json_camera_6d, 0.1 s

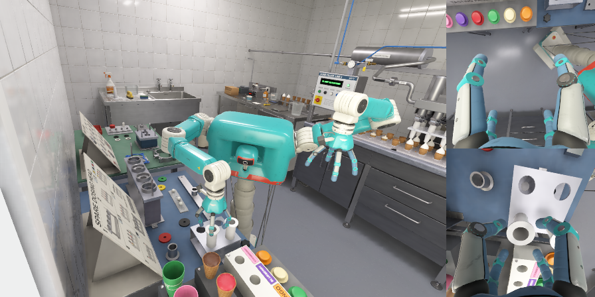R -37 274 799, -8 92 39, 100 10 -2, 66, tips 0 -39 123, 40 0 123, 0 40 123, -40 0 123. L 357 63 738, -8 92 39, -95 -18 23, 126, tips 0 73 123, 73 0 123, 0 -73 123, -73 0 123. Base. Camera 736, 8 -92 -39
{"right": {"position": [-0.037, 0.274, 0.799], "rotation": [0.060, -0.384, 0.921, 0.995, 0.096, -0.024], "gripper": 0.066, "thumb": [0.000, -0.039, 0.123], "index": [0.040, 0.000, 0.123], "middle": [0.000, 0.040, 0.123], "ring": [-0.040, 0.000, 0.123]}, "left": {"position": [0.357, 0.063, 0.738], "rotation": [-0.286, 0.357, -0.889, -0.955, -0.185, 0.233], "gripper": 0.126, "thumb": [0.000, 0.073, 0.123], "index": [0.073, 0.000, 0.123], "middle": [0.000, -0.073, 0.123], "ring": [-0.073, 0.000, 0.123]}, "base": [0.000, 0.000, 0.000]}

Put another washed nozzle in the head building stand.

{"right": {"position": [-0.040, 0.291, 0.807], "rotation": [0.059, -0.383, 0.922, 0.995, 0.096, -0.024], "gripper": 0.058, "thumb": [0.000, -0.034, 0.123], "index": [0.035, 0.000, 0.123], "middle": [0.000, 0.035, 0.123], "ring": [-0.035, 0.000, 0.123]}, "left": {"position": [0.357, 0.063, 0.738], "rotation": [-0.286, 0.357, -0.889, -0.955, -0.185, 0.233], "gripper": 0.126, "thumb": [0.000, 0.073, 0.123], "index": [0.073, 0.000, 0.123], "middle": [0.000, -0.073, 0.123], "ring": [-0.073, 0.000, 0.123]}, "base": [0.000, 0.000, 0.000]}
